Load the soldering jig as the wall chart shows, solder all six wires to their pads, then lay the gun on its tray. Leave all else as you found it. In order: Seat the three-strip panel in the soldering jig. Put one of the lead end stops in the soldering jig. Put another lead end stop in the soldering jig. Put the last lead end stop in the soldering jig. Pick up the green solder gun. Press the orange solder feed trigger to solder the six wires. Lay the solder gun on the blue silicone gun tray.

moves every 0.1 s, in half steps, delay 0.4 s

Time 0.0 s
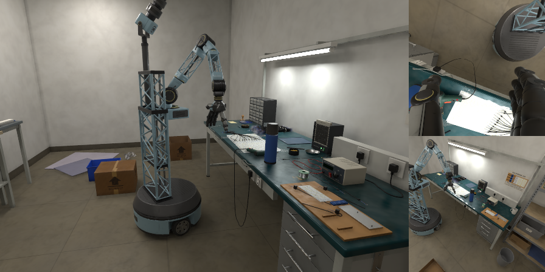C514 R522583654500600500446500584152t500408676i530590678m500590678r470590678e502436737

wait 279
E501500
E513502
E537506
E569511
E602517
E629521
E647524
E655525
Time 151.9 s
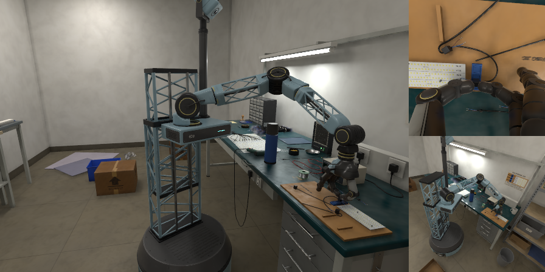C514 R646626478500600500479500598006t500483659i530595676m500512660r470595676e598505570

hold
hold
hold
hold
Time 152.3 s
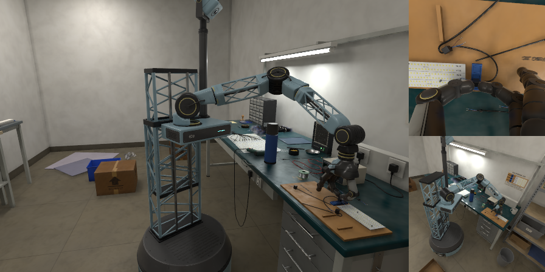C514 R646626478500600500479500598006t500483659i530595676m500512660r470595676e598505570

hold
hold
hold
hold
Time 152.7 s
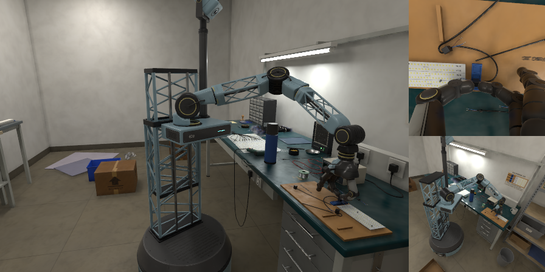C514 R646626478500600500479500598006t500483659i530595676m500512660r470595676e598505570

hold
hold
hold
hold
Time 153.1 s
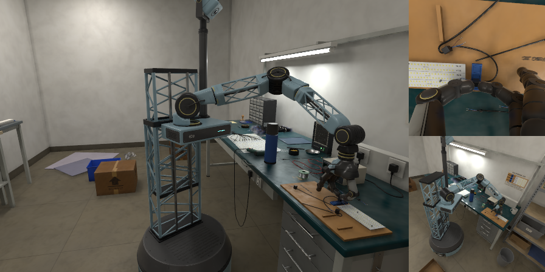C514 R646626478500600500479500598006t500483659i530595676m500512660r470595676e598505570

hold
hold
hold
hold
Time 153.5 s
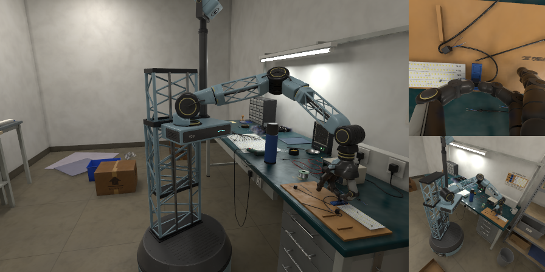C514 R646626478500600500479500598006t500483659i530595676m500512660r470595676e598505570

hold
hold
hold
hold
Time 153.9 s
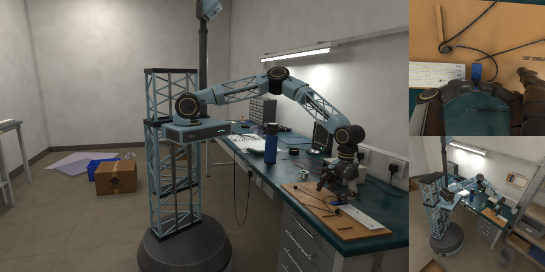C514 R646626478500600500479500598006t500483659i530595676m500512660r470595676e598505570

hold
hold
hold
hold
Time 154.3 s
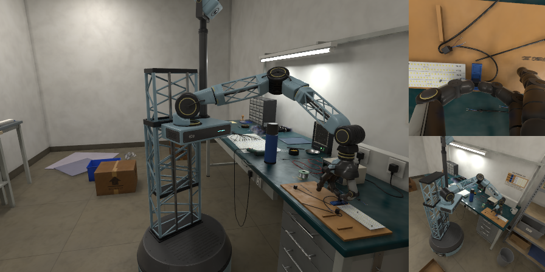C514 R646626478500600500479500598006t500483659i530595676m500512660r470595676e598505570

hold
hold
hold
hold
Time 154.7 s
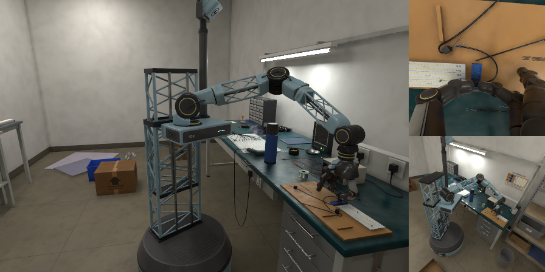C514 R646626478500600500479500598006t500483659i530595676m500512660r470595676e598505570

hold
hold
hold
hold
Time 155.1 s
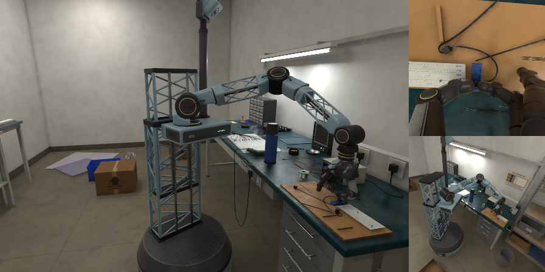C514 R646626478500600500479500598006t500483659i530595676m500512660r470595676e598505570

hold
hold
hold
hold
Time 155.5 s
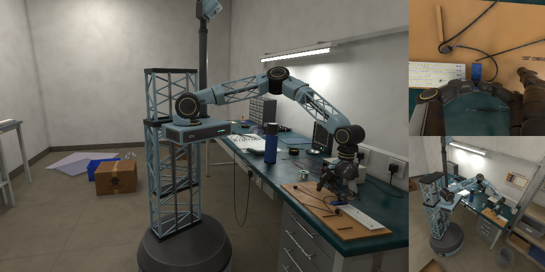C514 R646626478500600500479500598006t500483659i530595676m500512660r470595676e598505570

hold
hold
hold
hold
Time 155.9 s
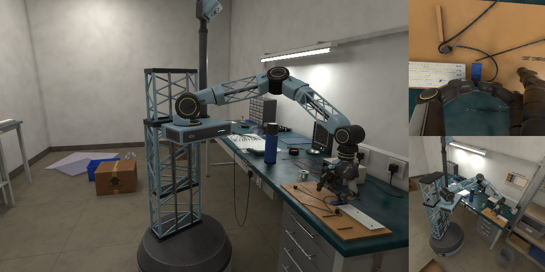C514 R646626478500600500479500598006t500483659i530595676m500512660r470595676e598505570

hold
hold
hold
hold
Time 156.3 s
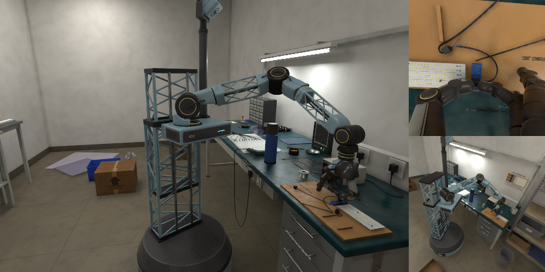C514 R646626478500600500479500598006t500483659i530595676m500512660r470595676e598505570

hold
hold
hold
hold
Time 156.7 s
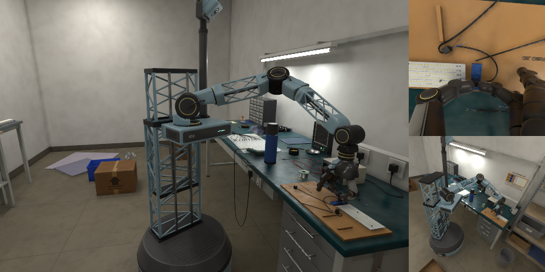C514 R646626478500600500479500598006t500483659i530595676m500512660r470595676e598505570

hold
hold
hold
hold
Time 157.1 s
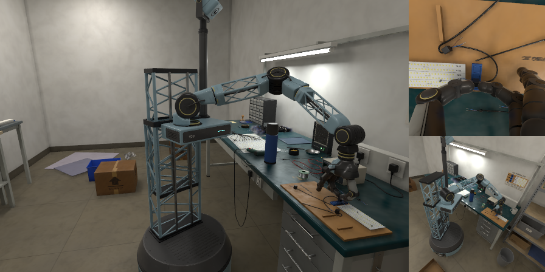C514 R646626478500600500479500598006t500483659i530595676m500512660r470595676e598505570

hold
hold
hold
hold
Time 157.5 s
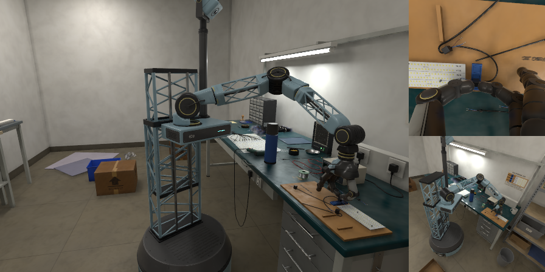C514 R646626478500600500479500598006t500483659i530595676m500512660r470595676e598505570

hold
hold
hold
hold
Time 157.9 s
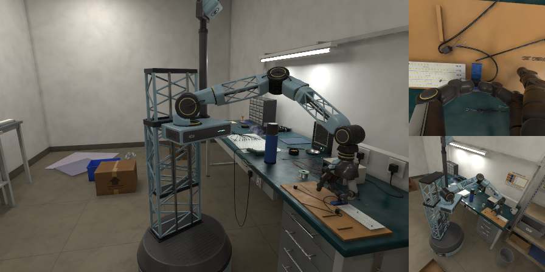C514 R646626478500600500479500598006t500483659i530595676m500512660r470595676e598505570

hold
hold
hold
hold
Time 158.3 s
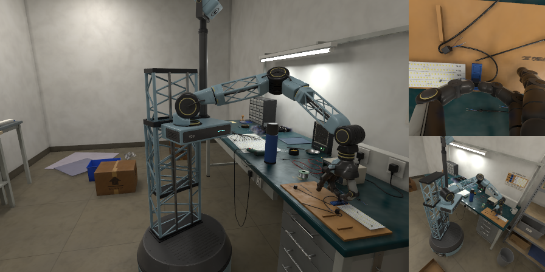C514 R646626478500600500479500598006t500483659i530595676m500512660r470595676e598505570

hold
hold
hold
hold
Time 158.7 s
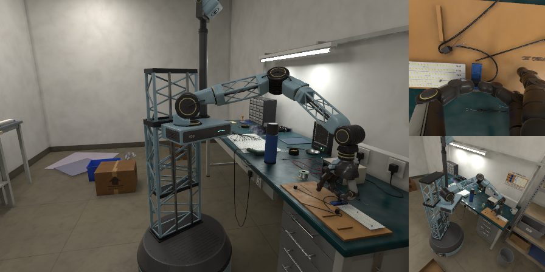C514 R646626478500600500479500598006t500483659i530595676m500512660r470595676e598505570

hold
hold
hold
hold
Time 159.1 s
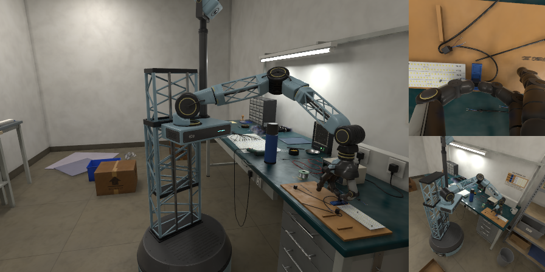C514 R646626478500600500479500598006t500483659i530595676m500512660r470595676e598505570

hold
hold
hold
hold
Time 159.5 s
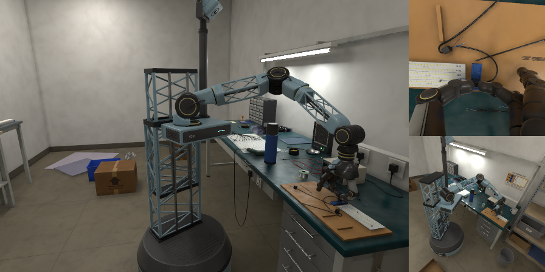C514 R646626478500600500479500598006t500483659i530595676m500512660r470595676e598505570

hold
hold
hold
hold
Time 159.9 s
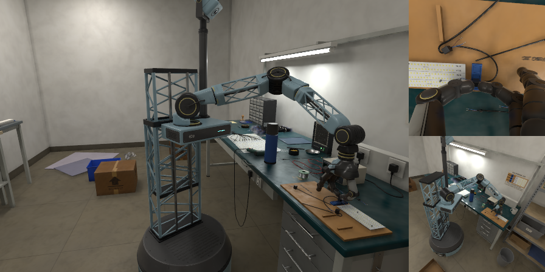C514 R646626478500600500479500598006t500483659i530595676m500512660r470595676e598505570

hold
hold
hold
hold
